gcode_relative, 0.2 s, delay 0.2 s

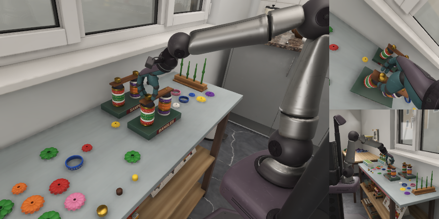R 486 245 160, -1 -1 -100, 96 29 -1, 36, tips 15 21 124, 24 72 125, 6 73 125, -10 40 66, -22 39 60. Base. Camera -120 596 536, 69 -49 -53, -54 -84 8

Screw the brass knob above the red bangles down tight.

G91 G1 X0.9 Y-1.0 Z1.4 A0.1 B0.2 C22.3 S36.0
